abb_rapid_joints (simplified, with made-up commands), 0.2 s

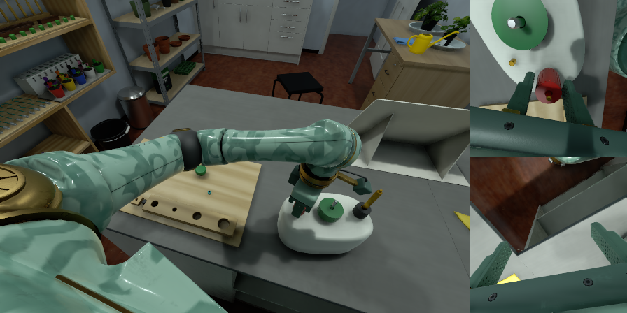R joints 87 78 -90 144 -132 104 -146, 305 -290 189, 0 0 -100, 0 100 0, 110. L joints 65 18 -65 103 113 -138 -146, 437 54 150, 0 0 -100, -100 3 0, 39. Torso joints 313. Base. Head 35 47. Camera 141 45 598, 56 39 -74, 57 -82 0
T_ROB_R: MoveAbsJ [87.1,77.8,-89.7,143.7,-132.2,103.5,-146.2], v10, fine, tool0;
T_ROB_R: g_MoveTo 110.0;
T_ROB_L: MoveAbsJ [64.7,18.1,-65.4,103.0,112.8,-137.8,-146.1], v10, fine, tool0;
T_ROB_L: g_MoveTo 38.6;
Set_torso [312.6];
Set_base [0.0,0.0,0.0];
Set_head [34.9,47.3];

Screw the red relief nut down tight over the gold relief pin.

T_ROB_L: MoveAbsJ [65.3,18.3,-66.2,103.4,112.7,-137.3,-143.1], v20, fine, tool0;
T_ROB_L: g_MoveTo 43.6;
